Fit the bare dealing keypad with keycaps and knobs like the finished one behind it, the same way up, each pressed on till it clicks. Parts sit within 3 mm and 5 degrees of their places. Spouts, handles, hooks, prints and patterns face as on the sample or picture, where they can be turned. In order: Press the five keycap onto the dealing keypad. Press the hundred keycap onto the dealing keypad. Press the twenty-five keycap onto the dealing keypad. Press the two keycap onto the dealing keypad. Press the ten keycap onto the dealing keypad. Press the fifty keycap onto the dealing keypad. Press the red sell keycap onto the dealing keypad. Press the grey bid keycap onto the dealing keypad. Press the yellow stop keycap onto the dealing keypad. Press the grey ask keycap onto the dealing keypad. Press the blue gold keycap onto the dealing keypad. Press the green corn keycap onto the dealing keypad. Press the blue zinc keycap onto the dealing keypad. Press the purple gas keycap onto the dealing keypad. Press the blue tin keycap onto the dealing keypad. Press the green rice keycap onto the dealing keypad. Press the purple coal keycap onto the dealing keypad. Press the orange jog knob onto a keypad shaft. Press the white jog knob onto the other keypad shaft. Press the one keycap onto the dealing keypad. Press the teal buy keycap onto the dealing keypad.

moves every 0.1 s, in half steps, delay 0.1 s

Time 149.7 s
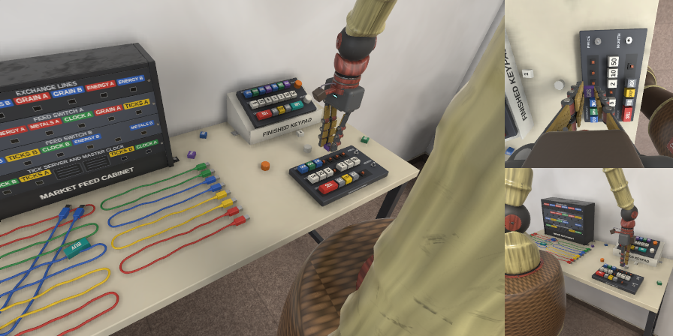C540 R553621423500600501553500415022e554467360

R494510489
hold
R501496499
hold
hold
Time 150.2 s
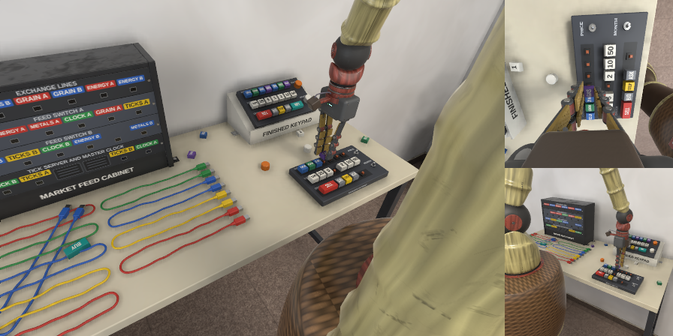C540 R550624419500600500552500415022e553468360

hold
R501496499
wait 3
R501500499
R501504499
R501510499
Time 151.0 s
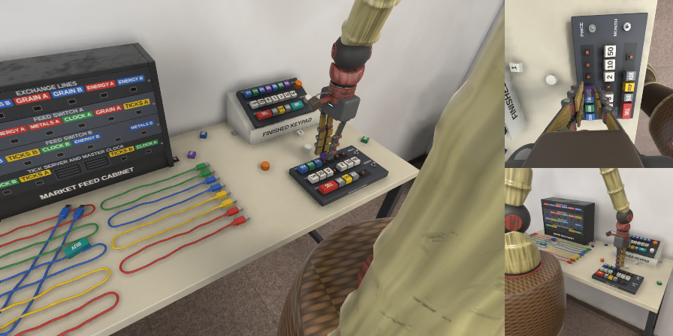C540 R551624419500600500552500415022e553468361

R501512499
R500512497
R500510497
R501512496
R501514496
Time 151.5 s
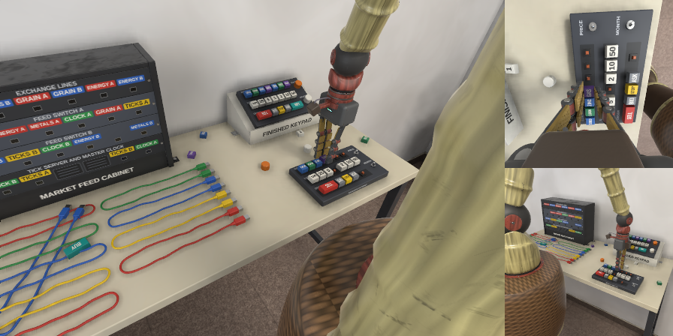C540 R551628419500600500552500415022e553470363

R501516493
R501518493
R500520492
R500522492
hold
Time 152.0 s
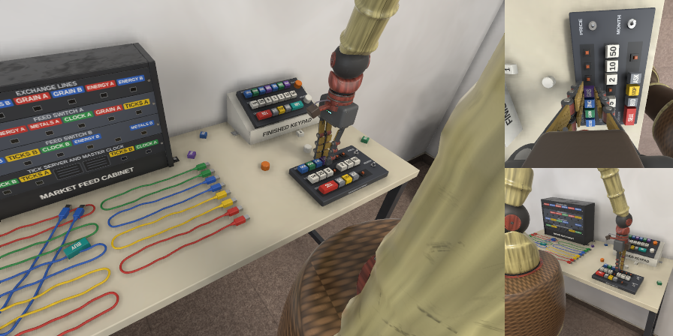C540 R551629419500600501552501415022e553471364

hold
R500508494499500499510
R501498496
R501496496
hold
hold
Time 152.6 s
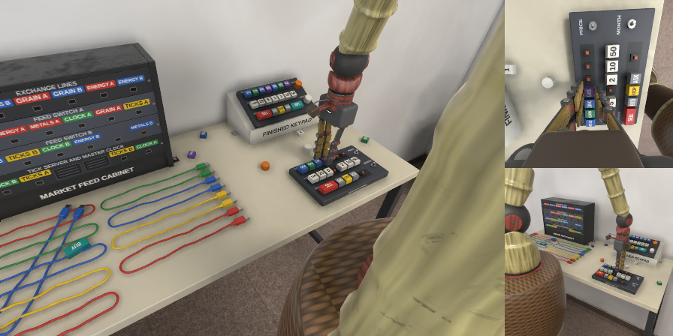C540 R551629419500600500552500415025e553471363

R500492497
R500482497
R494470500500498500504
R470460501500492500500
R441456505500484500500
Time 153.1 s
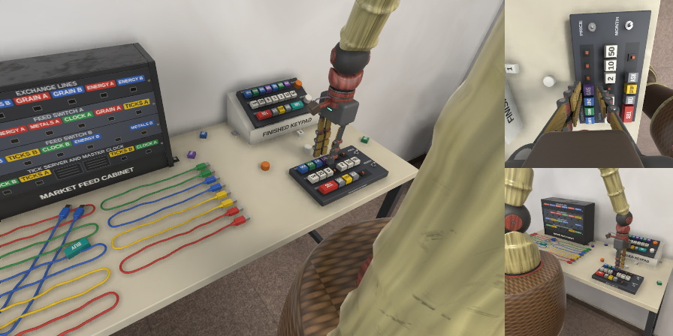C540 R551626419500600500553500415035e552469362

R412462511500478500500
R395472516500472500500
R390482519499470501500
R391486523500470503500
R392490525500470503500
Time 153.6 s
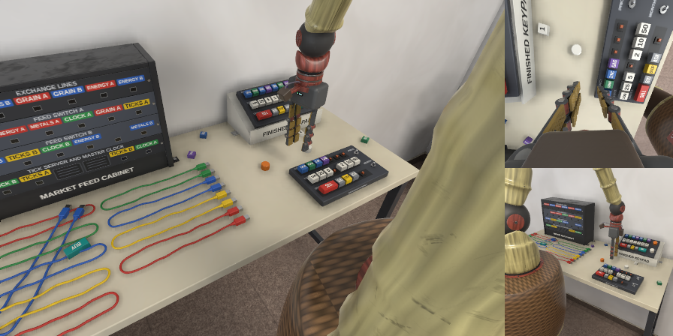C540 R528618423501600500569499428036e541467359

R394494529500468503500
R394496534501468501500
R395498539501470501500
R396500543500470503500
R399502546500468503500
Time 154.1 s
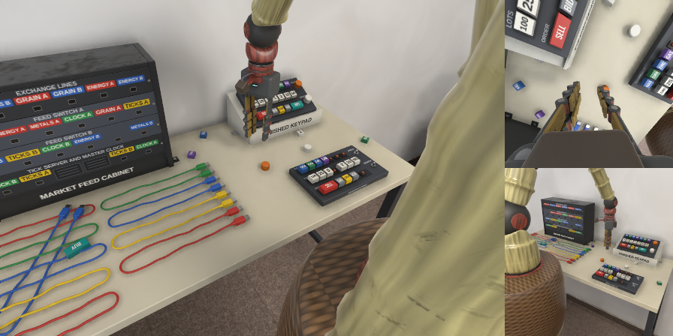C540 R499617432501600500587499451036e526473363

R403506550500468503500
R405508552501470501500
R408512554501470501500
R410516557501470504500
R420524556501474504500
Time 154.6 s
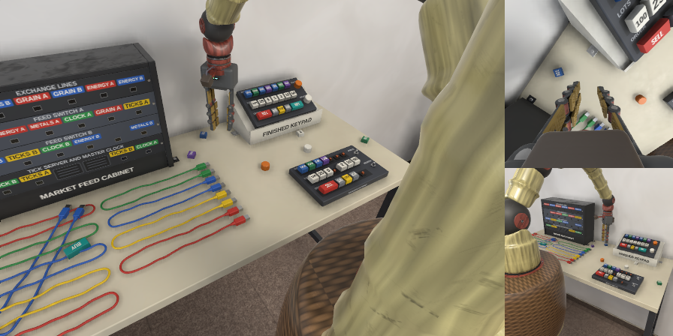C540 R472620445501600499597498477036e511487372

R436530549503478503500
R460528531501484501500
R483522514
R499510504
R503500500503500503500
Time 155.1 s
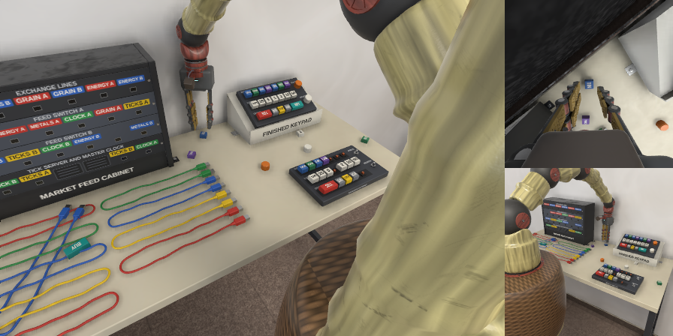C540 R456628456501600499600499495036e503503378

hold
hold
R503498500500500500500
hold
R506502500
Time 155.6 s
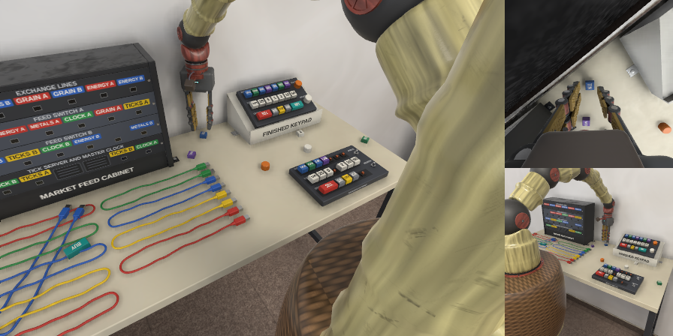C540 R456628456500600500600500495036e503503379

R508512500
R508522500
R506528500
R503526500500500500484
R501516499
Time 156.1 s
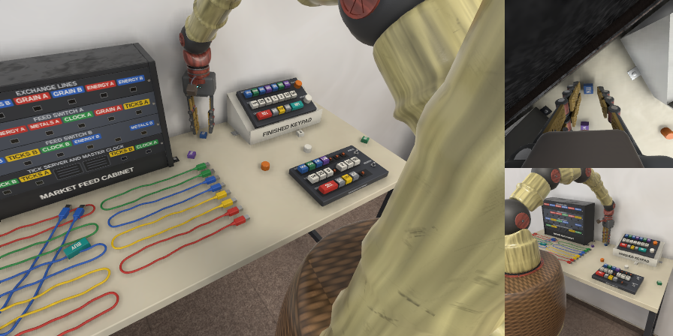C540 R457633457500600500600500495036e503507380

R501504499501500501480
hold
hold
hold
hold
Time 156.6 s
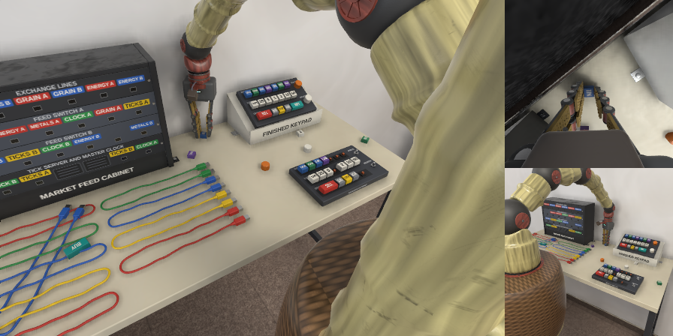C540 R457636457500600500600500495022e503508380

hold
R503490497
R503476497
R511456486500494500500
R530440465500480500500
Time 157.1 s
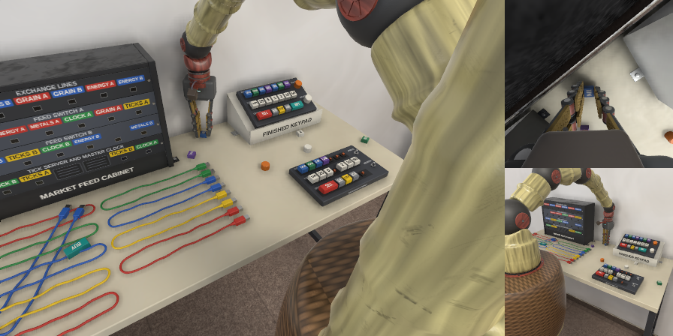C540 R457634457500600500600500495021e503507380

R551438441500462500500
R573446423500446500500
R586460416499438499500
R594470419499432499500
R600478424499430499500
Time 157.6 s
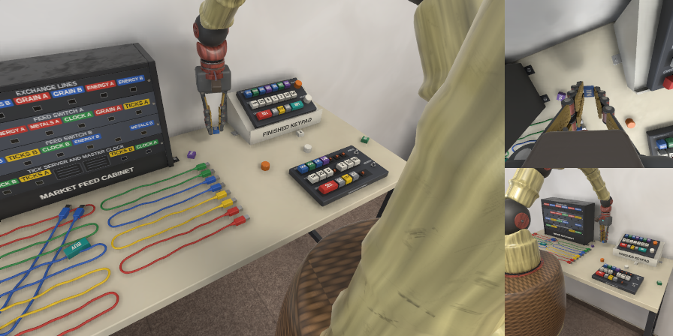C540 R471621441499600501595500532021e512484369

R605482430499428499500
R611486439499428499500
R614488450499428499500
R618492460500428497500
R620494468500426497500
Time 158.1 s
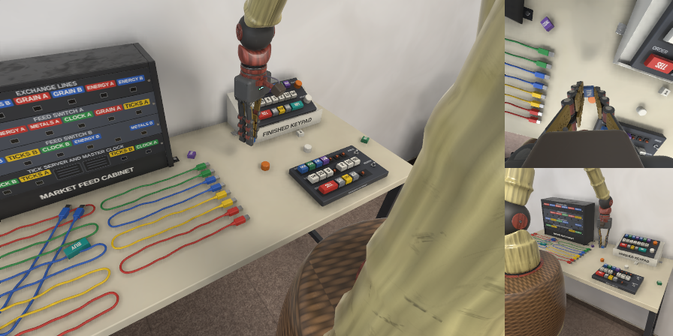C540 R499617424499600501555500583021e527469359

R623498477499426499500
R626502486499428499500
R629506497500430497500
R629510505501430499500
R622516512501434499500
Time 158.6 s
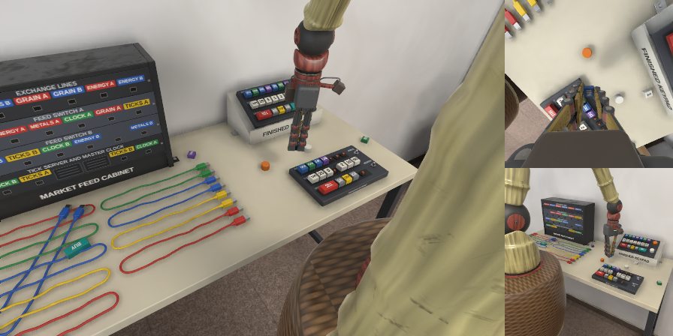C540 R531617419499600500492500600021e543464356

R609522516500442497500
R583524516500458497500
R551524512501474499500
R524518504501488499500
hold
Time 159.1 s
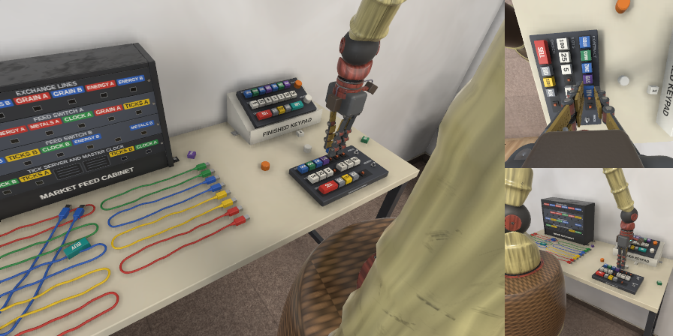C540 R556623422499600500449500586021e556468361

hold
hold
R500500500
R497506500
R496510499
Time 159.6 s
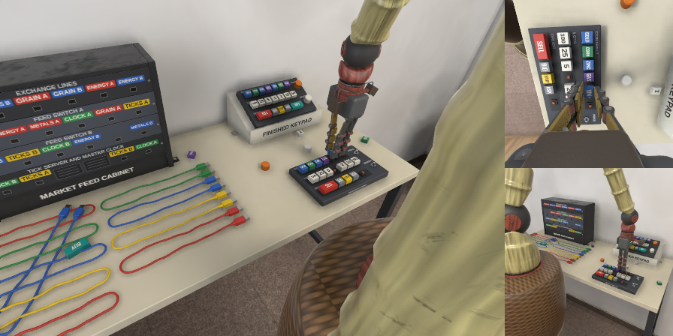C540 R557624423500600500448500585021e556469362

R497512497
R500510497
R500510497
R500512497
R500516497
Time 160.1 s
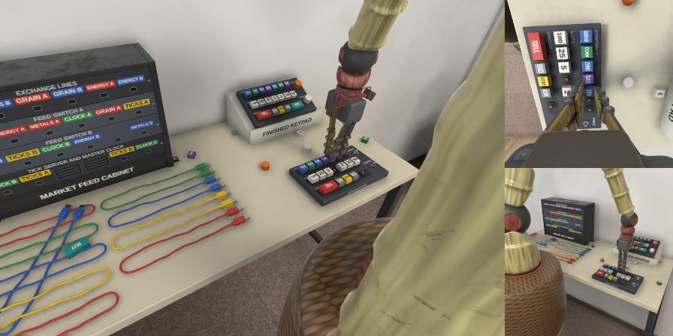C540 R556628423500600500448500585021e556471364

R500520494
R500528492
R500528492
hold
hold
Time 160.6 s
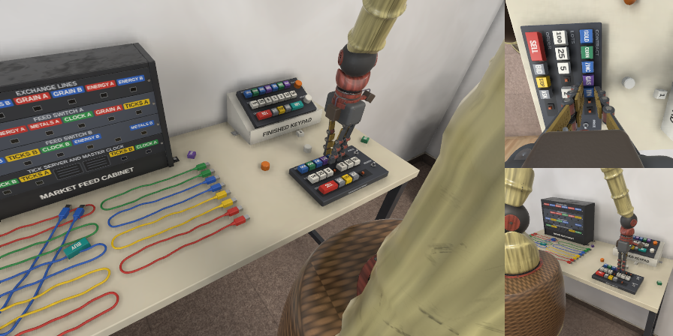C540 R556629422500600500448500585021e556473365

R501510493499502499510
R501498496
R501496496500500500500
hold
hold
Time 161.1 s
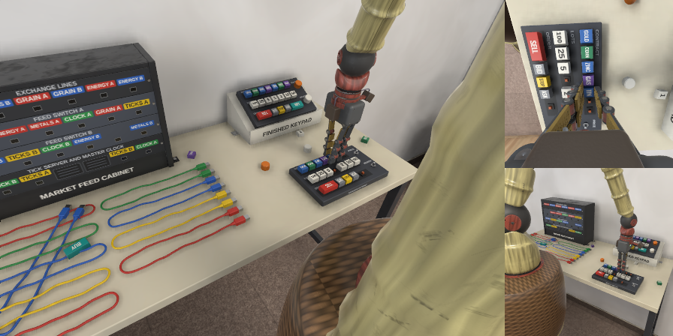C540 R556629422500600500447500585022e555472364

hold
hold
R499494499
R499486499
R503474500500500500505
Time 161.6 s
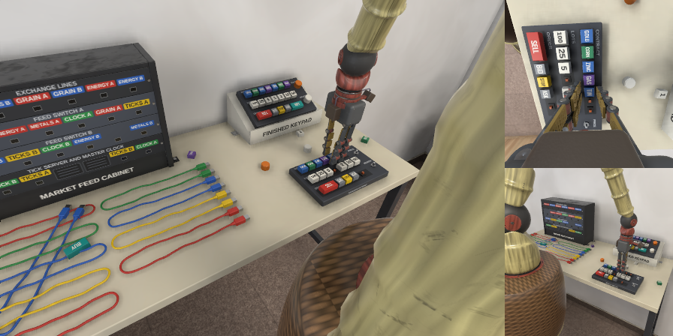C540 R556628422500600500448500585032e556472364

R521464516500494500500
R541462536500486500500
R560470556500478500500
R574484567500474500500
R580494573500472500500
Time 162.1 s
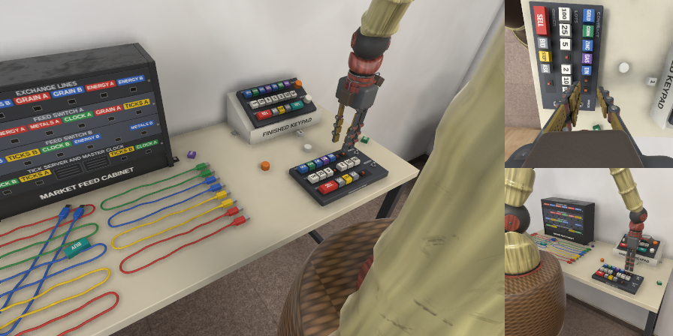C540 R566621431500600500438500578037e559470364

R579500571500472500500
R577504570503474500500
R577508567503474500500
R567516560501476499500
R556522551501480499500
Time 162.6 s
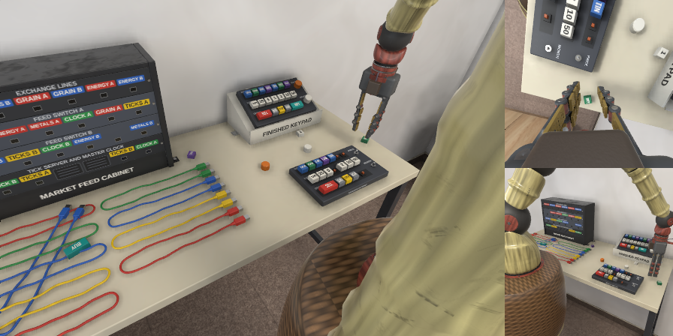C540 R587623451499600499421500561037e571480374

R535524533501486499500
R517518514
R504508501503498497500
hold
hold
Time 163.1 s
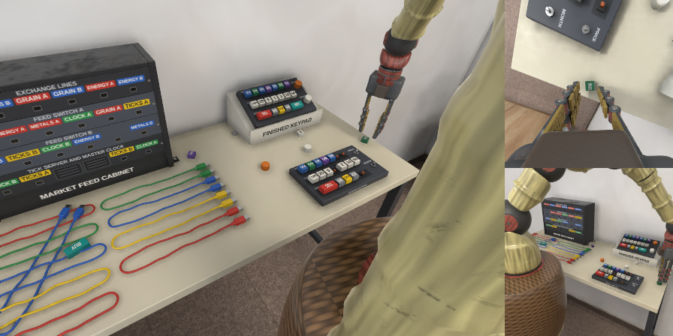C540 R594628457500600500416500554037e576489380

hold
hold
hold
R497496497
hold
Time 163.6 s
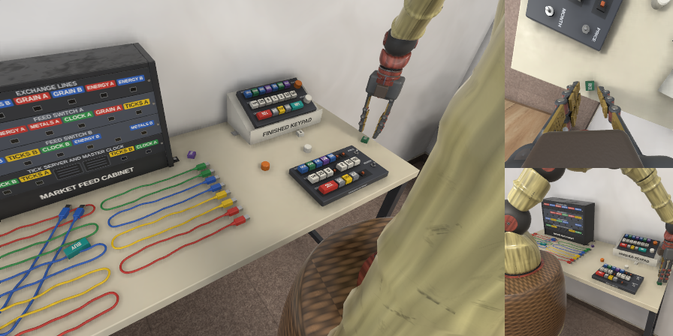C540 R594628457500600500416500554037e576489380

hold
hold
R496508499500498500500
R494518497
R494526497
R496526499501498501483
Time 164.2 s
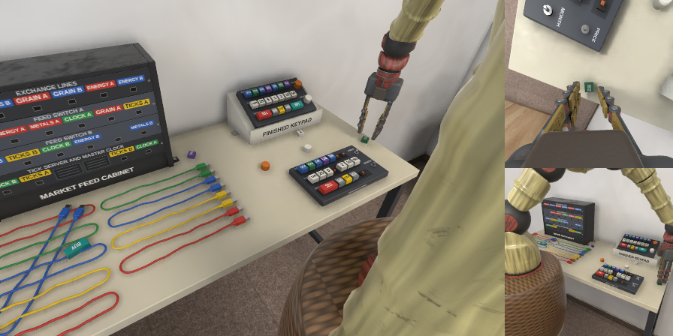C540 R593631457500600500415500553037e575490381

R499520499
R500510497
R499502496
hold
hold
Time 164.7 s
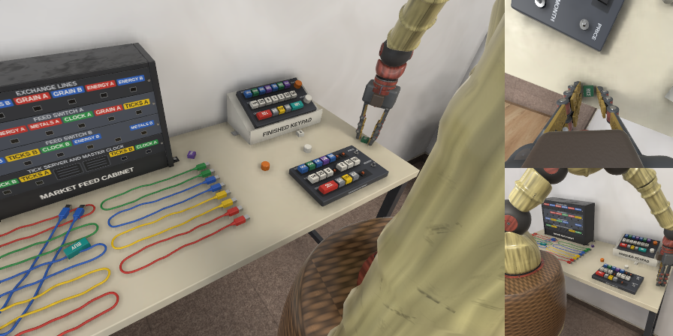C540 R593636458500600500415500552029e576494383

R499496499500500500494
hold
hold
R500496497
R500494497
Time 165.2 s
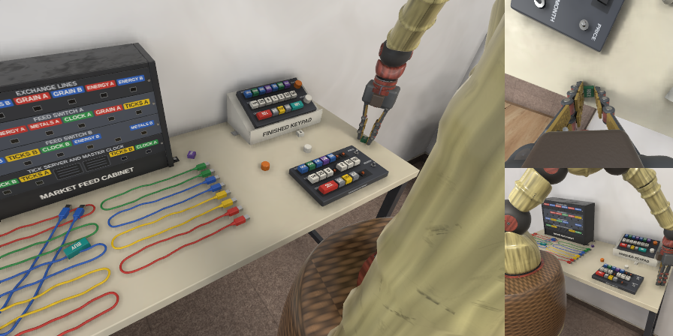C540 R593636458499600500415500552022e576494383

R500486497
R497474494
R487456487500504500500
R476442476500510500500
R458442457499518499500
